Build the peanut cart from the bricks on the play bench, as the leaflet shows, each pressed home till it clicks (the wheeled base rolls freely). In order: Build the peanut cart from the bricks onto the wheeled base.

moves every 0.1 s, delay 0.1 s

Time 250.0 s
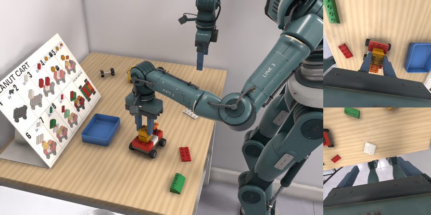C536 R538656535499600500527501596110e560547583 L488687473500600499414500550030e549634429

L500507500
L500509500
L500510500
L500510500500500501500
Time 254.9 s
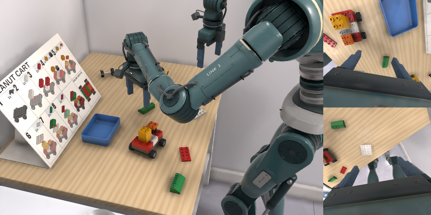C536 R544656537499600500562501578110e583547572 L483678507502600501439500580088e513634438

L541513520505498493500
L546514522506497492500
L547514520507497492500
L548515518507497491500
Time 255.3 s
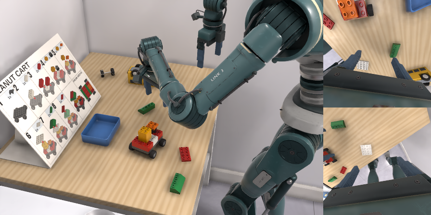C536 R544656537499600500562501578110e583547572 L501684515511599509437500578088e518641440

L549514517508496491500
L551510517509496490500
L551507517509497490500e522514496
L545510515507498492500
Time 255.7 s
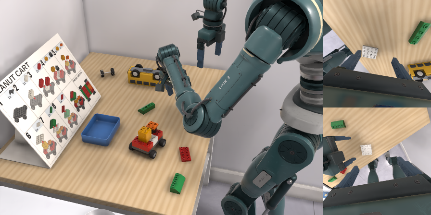C536 R544656537499600500562501578110e583547572 L522689522524595522433500574088e528648439

L538515513506499493500
L523519508504499496500
L508520503
L501520499
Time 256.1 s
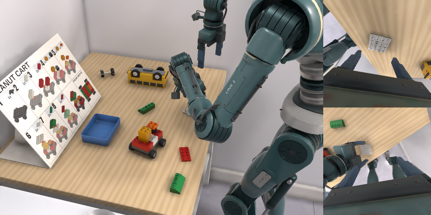C536 R545656537500600500562500578110e583547572 L535695527531591529431500572088e536653438

L499514500
L500507500
hold
hold
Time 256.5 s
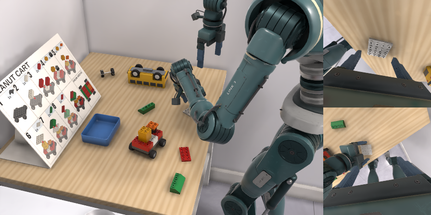C536 R544656537499600500562501578110e583547572 L536700527531591529431500573088e538653438

L499500500
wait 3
L499507500500501499500
L499513500
L500513500
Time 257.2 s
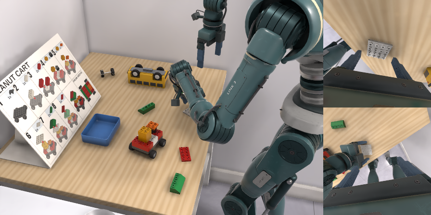C536 R544656537499600500562501578110e583547572 L535702527531591529432501573088e538653438

L500509499
L500505499
hold
hold
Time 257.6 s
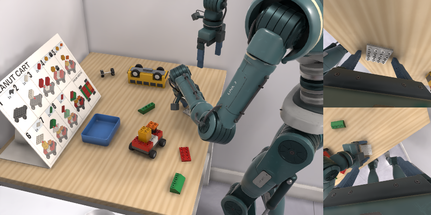C536 R544656537499600500562501578110e583547572 L535705527532590529432501573088e539654438

L500500501501500500463
hold
L500500500500500500500
hold
hold
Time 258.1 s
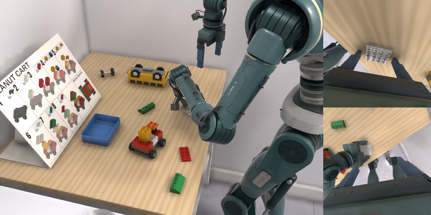C536 R544656537499600500562501578110e583547572 L535705527532590529432500573088e539654438

hold
hold
hold
hold
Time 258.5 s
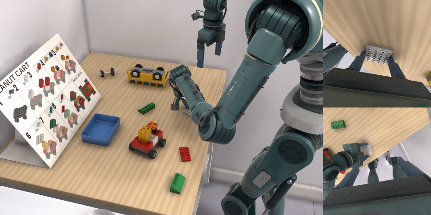C536 R544656537499600500562501578110e583547572 L535705527532590529432500573063e539654438

hold
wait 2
L500487500
L498473498
L489466488500498500500
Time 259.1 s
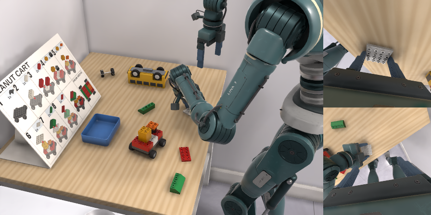C536 R544656537499600500562501578110e583547572 L535703527532590529432500573063e539654438

L480467476500496500500
L470469468503495499500
L465473462506495498500
L466482458501495499500e490480462
